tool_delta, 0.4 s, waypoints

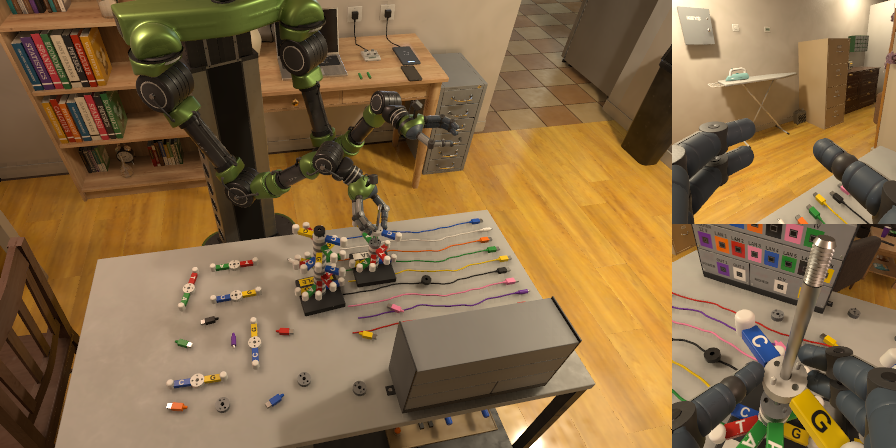R 133 889 860, 36 50 -79, -83 -22 -52, 27, tips 0 -23 145, 12 19 146, -12 23 147. L 349 738 1082, 92 2 -39, -39 14 -91, 43, tips 0 31 145, 12 -30 146, -12 -30 146. Base. Camera 1837, 2 72 70, 100 -2 0

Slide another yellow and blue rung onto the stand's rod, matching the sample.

R468492519500500500485t500503499i500500500m500494499 L500500500500500500501t500500500i500500500m500501500 B500500500
